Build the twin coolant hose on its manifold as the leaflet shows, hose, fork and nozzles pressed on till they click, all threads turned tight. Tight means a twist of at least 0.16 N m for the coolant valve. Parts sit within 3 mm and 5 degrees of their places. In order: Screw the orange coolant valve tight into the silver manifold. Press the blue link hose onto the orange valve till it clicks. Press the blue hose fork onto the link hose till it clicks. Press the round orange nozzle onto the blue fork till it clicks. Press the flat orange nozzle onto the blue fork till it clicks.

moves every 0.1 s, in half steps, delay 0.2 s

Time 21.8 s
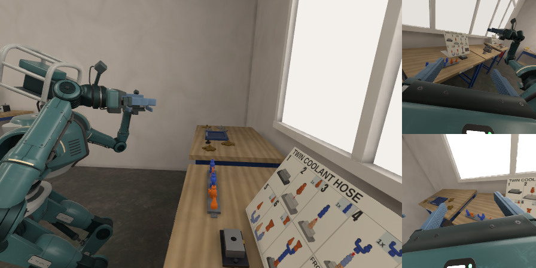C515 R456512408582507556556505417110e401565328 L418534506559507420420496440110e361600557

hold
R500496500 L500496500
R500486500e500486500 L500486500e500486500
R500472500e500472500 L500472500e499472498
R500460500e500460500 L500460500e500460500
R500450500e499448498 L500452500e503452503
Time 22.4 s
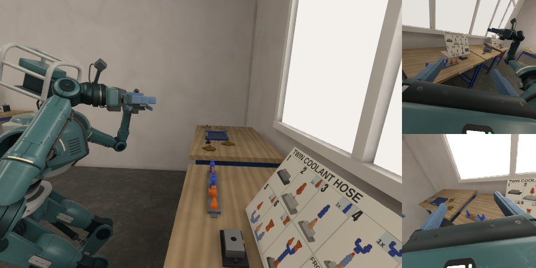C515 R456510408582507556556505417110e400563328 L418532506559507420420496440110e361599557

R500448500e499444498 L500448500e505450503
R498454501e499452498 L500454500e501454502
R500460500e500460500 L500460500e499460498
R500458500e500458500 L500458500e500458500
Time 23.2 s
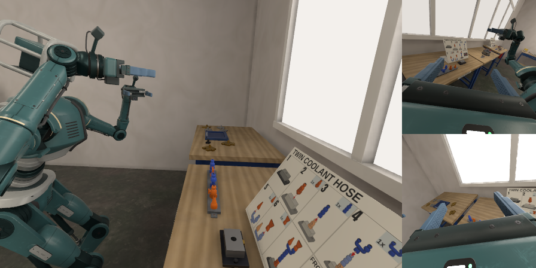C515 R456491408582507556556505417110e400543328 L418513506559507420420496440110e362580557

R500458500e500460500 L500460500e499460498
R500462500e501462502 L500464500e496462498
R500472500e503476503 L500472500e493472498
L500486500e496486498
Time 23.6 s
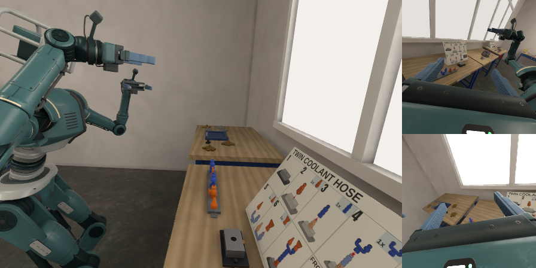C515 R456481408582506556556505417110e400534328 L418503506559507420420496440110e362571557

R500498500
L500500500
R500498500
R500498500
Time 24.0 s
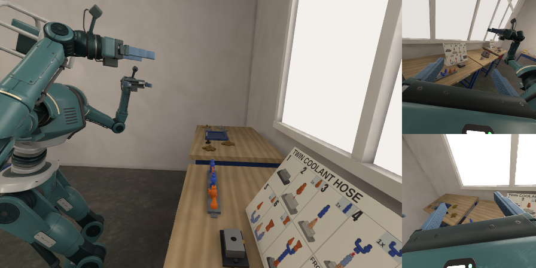C515 R456479408582507556556505417110e401531328 L418501506559507420420496440110e361567557

hold
B506499499
B518496496
B533493493
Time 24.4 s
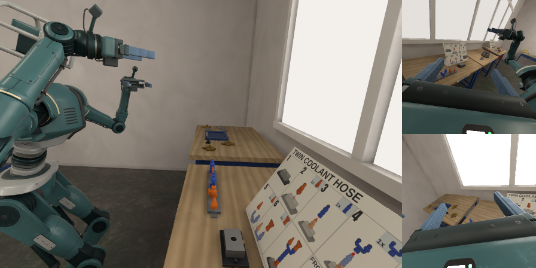C515 R456478408582507556556505417110e401531328 L418501506559507420420496440110e361567557

B546491491
B553490490
B553490490
B546491491
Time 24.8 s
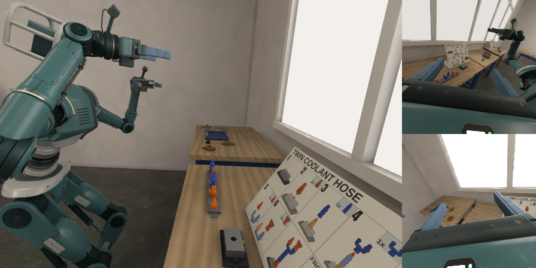C515 R471478407584507554554505416110e411531328 L435501506558507419419496442110e376567558

B534493493
B520496496
hold
hold
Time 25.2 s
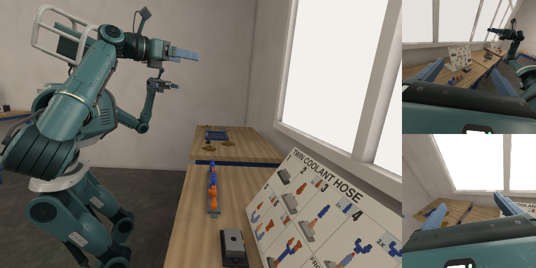C515 R489479406585507552552505415110e429531329 L456501506555507417417496444110e400567560

hold
hold
hold
hold
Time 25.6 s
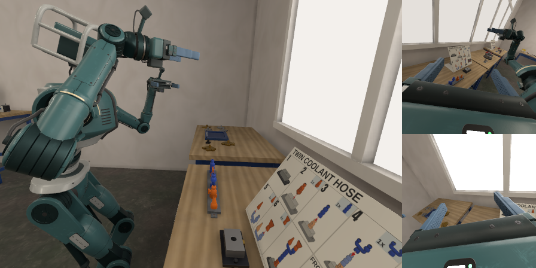C515 R489478406585506552552505415110e430531329 L455501506555507417417496444110e401567560

hold
R508510506500500503460
R518522511498500507460
R526536517498500513460
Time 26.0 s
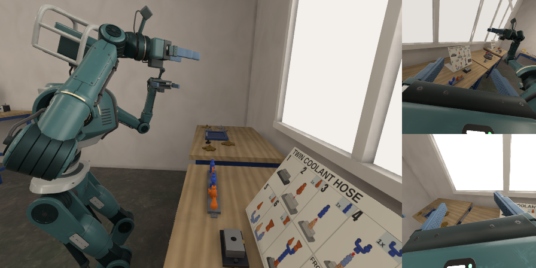C515 R489479407585507552552505415110e430531329 L455501506555507417417496444110e401567560

R532552522496502520460
R538572528494502527460
R542586530492502533500
R541596528490504538500
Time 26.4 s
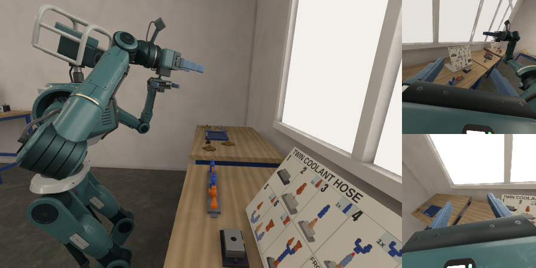C515 R494486410584516552551509414082e433531331 L455501506555507417417496444110e401567560

R536600527490506540500
R531604523490506543500
R528604520487508546500
R527608519485510547500
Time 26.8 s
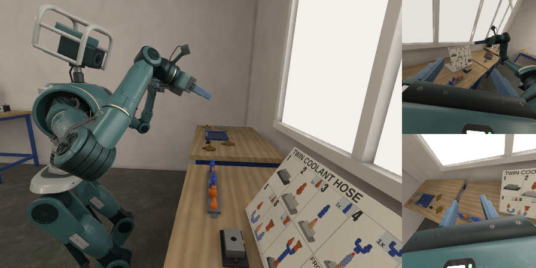C515 R504510417576545547544517412051e443535339 L455501506555507417417496444110e401567560

R524606519485512547500
R519606515485512547500
R517606514484512546500
R516604512483514544500
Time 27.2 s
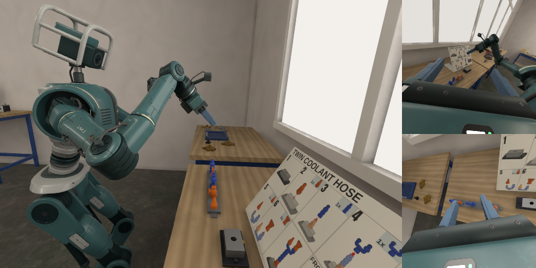C515 R510533421557574535529521407051e452539348 L455501506555507417417496444110e401567560

R515606511481516543500
R512604508482514540500
R509606508483514539500e520512541
R507602508484514533500e517508538
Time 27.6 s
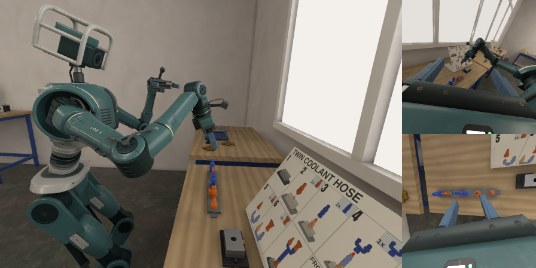C515 R514557424532593519513516402051e459543358 L455501506555507417417496444110e401567560

R507598505484512530500e517510541
R505584503487510525500e512516538
R504568505489506518500
R503550503494504511500
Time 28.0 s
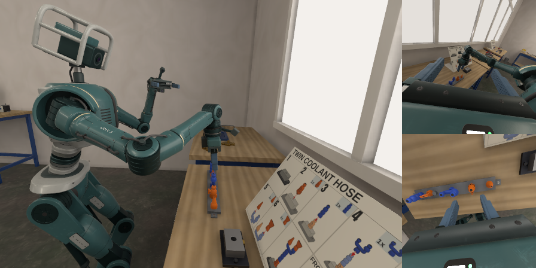C515 R515579425508600505500505400051e463546368 L455501507555507417417496444110e401567560

R501534502495504507500
R500518500
hold
hold
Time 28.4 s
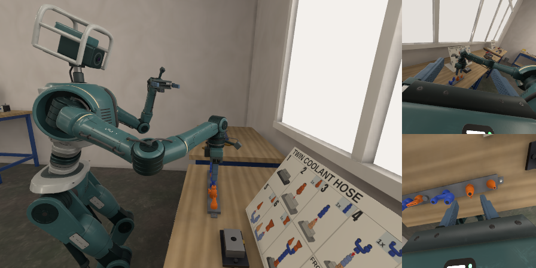C515 R516589425500600500497500400051e464549373 L455501506555507417417496444110e401567560

hold
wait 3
R500508497500500500492
R502520496
R502534496
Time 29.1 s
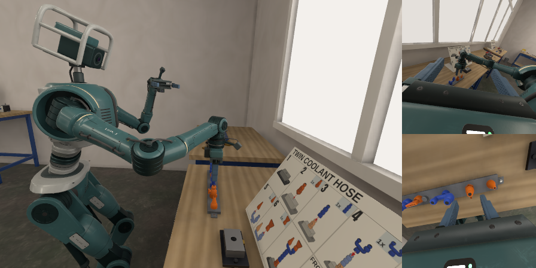C515 R516590425500600500496500400051e464549373 L455501506555507417417496444110e401567560

R502542499500502500500
R500554500
R498560501500502500500
R497556500
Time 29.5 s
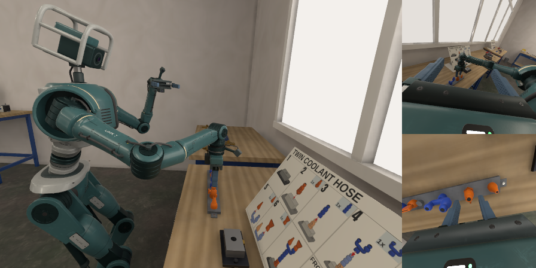C515 R516597425500600500496500400043e463551373 L455501506555507417417496444110e401567560

R500544500
R501530502
R500520500
R500510500
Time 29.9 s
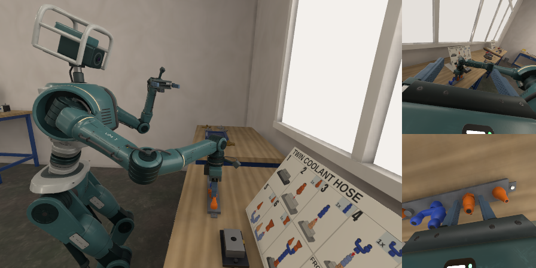C515 R516609425500600500495500400043e461556374 L455501506555507417417496444110e401567560

R500504500
hold
R500500500500500500460
R500500500500500500460
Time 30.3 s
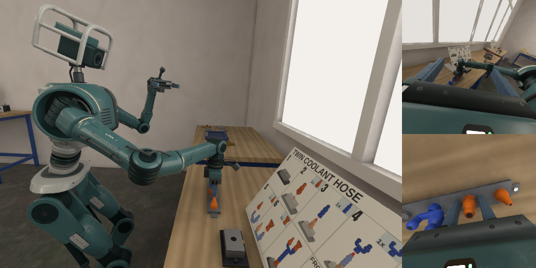C515 R516611425500600500495500400043e461557374 L455501506555507417417496444110e401567560

R500500500500500500463
hold
hold
hold
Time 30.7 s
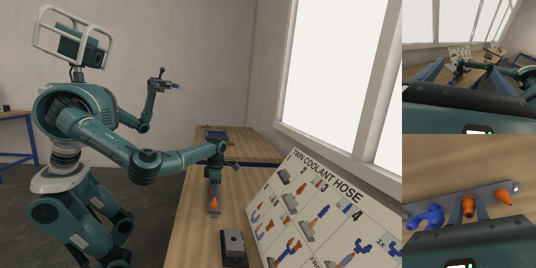C515 R516611425500600500495500400027e461557374 L455501506555507417417496444110e401567560

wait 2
R500488500
R500474497
R501456492
R502446485
R507442465
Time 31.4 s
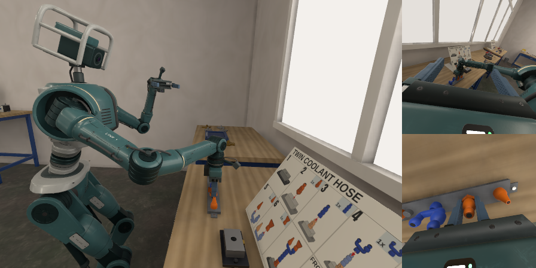C515 R516608425500600500495500400027e461556374 L455501506555507417417496444110e401567560

R508448442
R510460423
R512474410
R512484402
